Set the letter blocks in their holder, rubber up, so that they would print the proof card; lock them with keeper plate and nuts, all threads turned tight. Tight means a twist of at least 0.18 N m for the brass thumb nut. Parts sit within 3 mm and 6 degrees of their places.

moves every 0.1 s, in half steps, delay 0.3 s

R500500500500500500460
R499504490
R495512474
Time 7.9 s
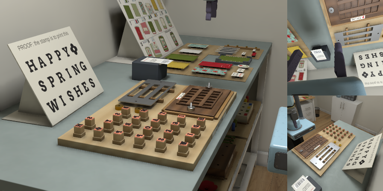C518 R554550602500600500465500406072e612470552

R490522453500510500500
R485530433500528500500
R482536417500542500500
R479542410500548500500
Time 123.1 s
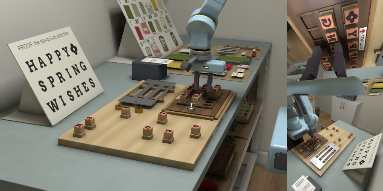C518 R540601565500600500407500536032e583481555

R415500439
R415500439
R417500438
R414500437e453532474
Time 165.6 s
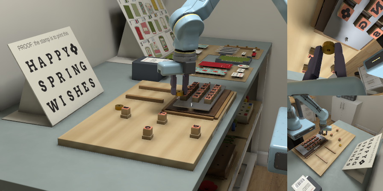C518 R534598549500600499585501553025e586493585

R505504502499458498500
R503502501500486500500
hold
R500500500500500500500
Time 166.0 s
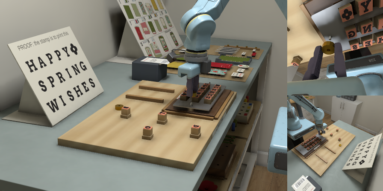C518 R539598551500600499541500591025e589495589

hold
hold
R496510499
R494522500
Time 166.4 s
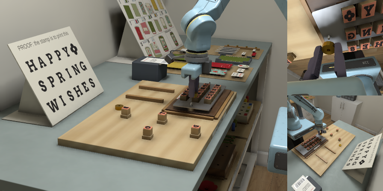C518 R540599551500600499539500592025e589495589

R496522501
R500516500
R500514500
R500512500
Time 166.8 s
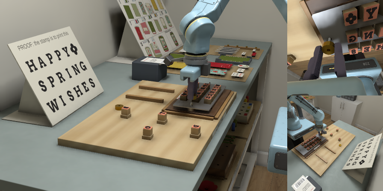C518 R539602551500600499539500592025e586497590

R500510500
R500508500
R500506500
hold
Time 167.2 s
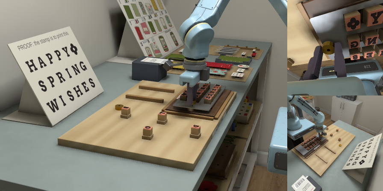C518 R539604551500600499539500592025e584498590

hold
R505502496500546500500e494466451
R510502492500594500500e488436398
R509500490502610499500e490444398
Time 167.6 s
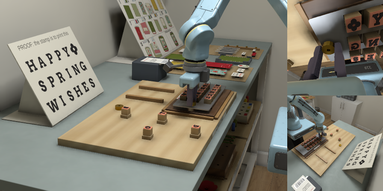C518 R539605551500600499539501592025e584499590

R507500489500610500500e491466427
R504500488500610500500
R502500487501612497500
R500500487499612498500
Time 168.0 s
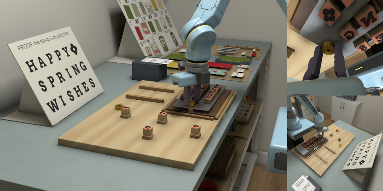C518 R540606549500600499592501540025e582488572

R497500486500616500500
R495498487502618499500
R492498488499618498500
R490498491499618498500
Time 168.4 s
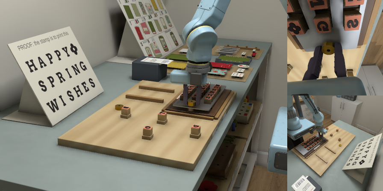C518 R540606546500600499590500457025e580485562

R489498493499618498500
R488498496500618500500
R487498498500618500500
R487498500499618498500
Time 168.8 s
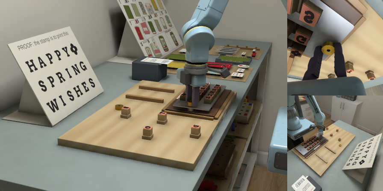C518 R538606545500600499522499403025e578483552

R488498502499620498500
R489498506499618498500
R493498509499618498500
R495500510499618498500
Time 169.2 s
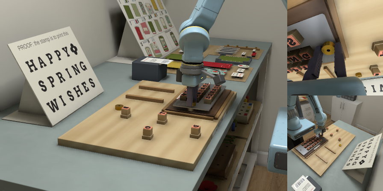C518 R535606545500600499429499429025e575483544

R498500511501618497500
R500500513501620497500
R502500512500618500500e495502474
R506500511500616500500e496502476
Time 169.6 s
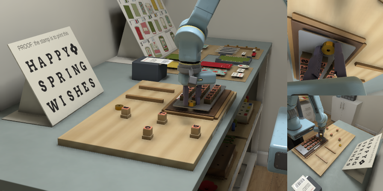C518 R534606547500600499400500500025e573484537

R508500510499616498510
R506500506500588500500
R503500503500538500500
hold
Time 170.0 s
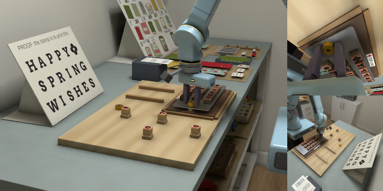C518 R535606550500600499438501579028e572484531

hold
hold
R498500501500472500500
R494500500500444500500
R490500495500416500500
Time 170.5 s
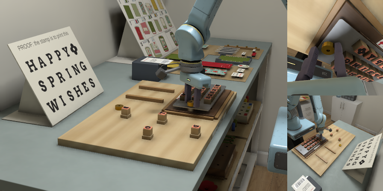C518 R536606550500600499452501588035e572485529

R488500491500398500500
R492500488501390502500
R497500484501388502500
R500498483500388500500
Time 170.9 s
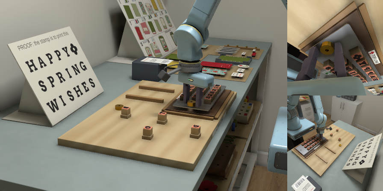C518 R534606549501600499411501546035e572484534

R503500484500388500500
R505500485500388500500
R510500486500388500500
R513500489498388501500
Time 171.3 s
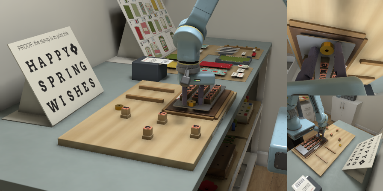C518 R534606546500600499404500473035e574484540

R514500493498388501500
R516500497500388500500e513500538
R516500499501390502500
R518500502500388500500
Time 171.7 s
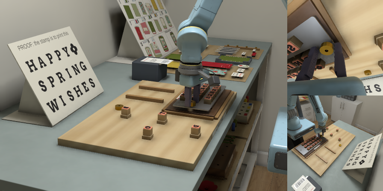C518 R536606544500600499468499405035e576483547

R517500505500388500500
R513502508498386501500
R513500512498388501500
R510500516500388500500
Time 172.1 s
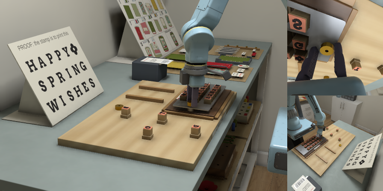C518 R540606544501600499541499409035e579483554

R505500515501390502500
R501502515498390501500
R500500517498392501500
R495500517500394500500
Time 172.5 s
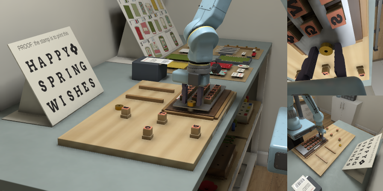C518 R542606547500600499598500481035e581485564

R494500513500396500500
R491502512498400501500e506524553
R489502512498398501500e505528556
R490500508500422500500e502522537
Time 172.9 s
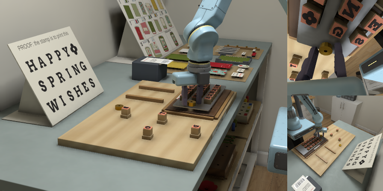C518 R541606550501600500587500550035e583488574

R494500502500462500500
hold
hold
R498500494500502500496
